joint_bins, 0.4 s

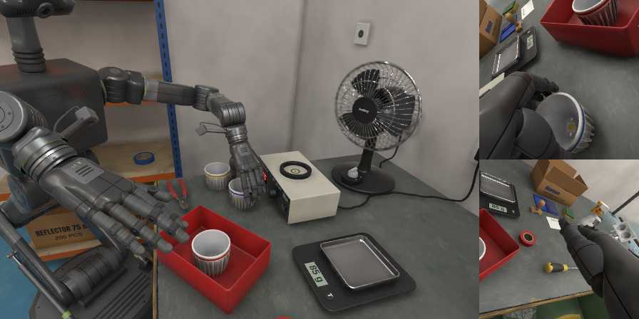R joints 104 51 -81 106 -118 67 -131, 595 -186 215, 20 4 -98, 96 19 20, 28, tips 55 104 74, 26 140 102, 4 153 102, -17 142 101, -40 122 85. L joints 75 54 -66 100 72 -59 8, 563 213 55, 0 -1 -100, -81 58 -1, 96, tips 15 12 123, 21 -106 124, 4 -106 125, -13 -107 122, -28 -104 102. Torso joints 187. Camera 889 -369 512, -44 77 -47, 87 50 1

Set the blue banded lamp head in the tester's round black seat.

128 128 128 128 128 128 128 70 128 128 128 128 125 131 128 128 128 128 128 128 128 128 128 128 128 128 128 128 128 128 248 128 119 130 128 131 128 128 131 128 128 132 128 129 131 130 128
